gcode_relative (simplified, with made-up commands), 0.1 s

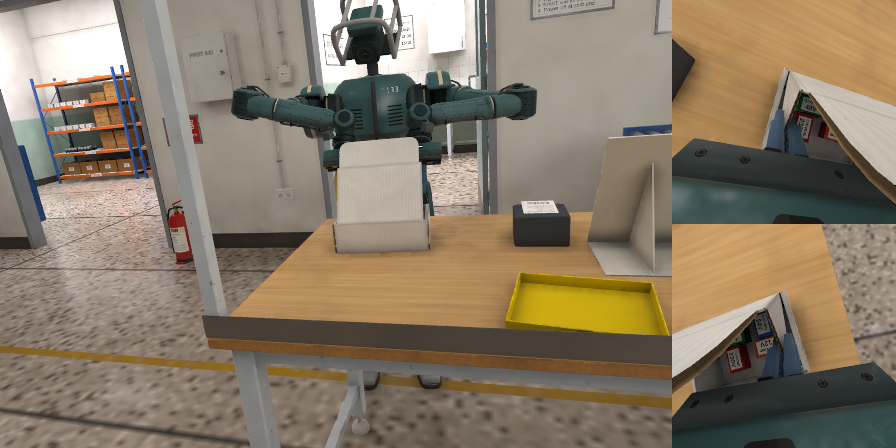R 478 -86 140, 55 -4 -83, -18 -98 -7, 2. L 501 117 137, 55 -4 -84, -2 -100 3, 2. Base. Camera 1696 61 414, -95 -14 -28, -11 99 -11

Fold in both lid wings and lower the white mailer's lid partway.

T1 G91 G1 X0.0 Y0.0 Z0.0 A0.0 B0.0 C0.0 S0.0
T2 G91 G1 X-0.4 Y-0.3 Z-0.3 A0.0 B0.0 C0.0 S0.0
